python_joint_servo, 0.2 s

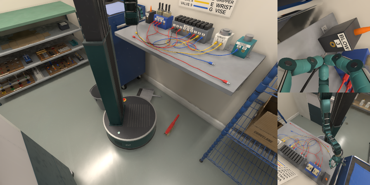R joints -95 20 86 5 -64 92, 109 567 954, 54 56 -63, 84 -37 39, 4, tips 0 -10 149, 8 5 152, -10 6 150. Torso joints 759. Base. Camera 162 -794 1391, -5 69 -72, 100 4 -3
arm.servo_j([-1.655, 0.353, 1.510, 0.082, -1.115, 1.612])
arm.gripper.move(0.004)
arm.move_thumb(0.000, -0.010, 0.149)
arm.move_index(0.008, 0.005, 0.152)
arm.move_middle(-0.010, 0.006, 0.150)
torso.move(0.759)
base.move(0.000, 0.000, 0.000)

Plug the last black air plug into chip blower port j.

arm.servo_j([-1.643, 0.409, 1.387, 0.045, -1.060, 1.684])
arm.gripper.move(0.012)
arm.move_thumb(0.000, 0.011, 0.135)
arm.move_middle(0.020, -0.011, 0.124)
